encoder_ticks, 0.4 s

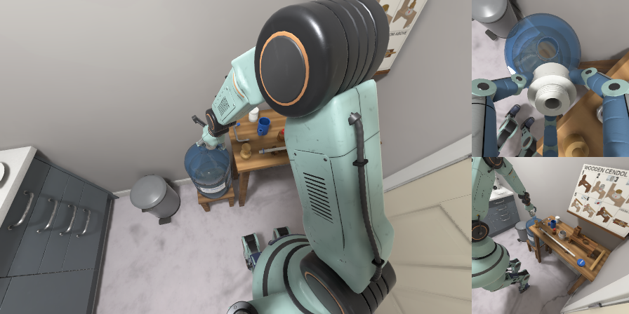R joints -21 27 112 2 9 91, 488 217 79, 35 20 -92, 31 -95 -9, 52, tips 0 -31 145, 30 17 146, -31 18 146. Torso joints 253. Base. Camera 39 196 685, 50 -10 -86, -20 -98 0
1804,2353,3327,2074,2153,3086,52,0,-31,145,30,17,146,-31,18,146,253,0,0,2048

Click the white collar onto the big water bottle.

1779,2486,3067,2022,2431,3139,37,0,1,128,-14,-7,116,14,-6,116,253,0,0,2048
